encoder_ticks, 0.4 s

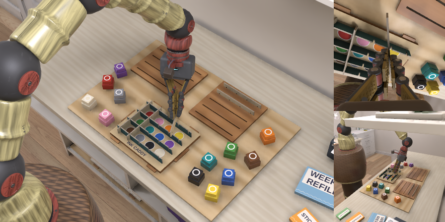R joints 26 33 33 77 -9 56 -16, 504 -277 915, -33 1 -94, -7 -100 1, 2. Torso joints 309. Base. Camera -449 -526 2109, 61 18 -77, 20 -98 -7
2349,2419,2425,2922,1941,2680,1871,2,309,0,0,2048

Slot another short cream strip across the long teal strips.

2355,2357,2463,3001,2059,2643,2071,0,309,0,0,2048
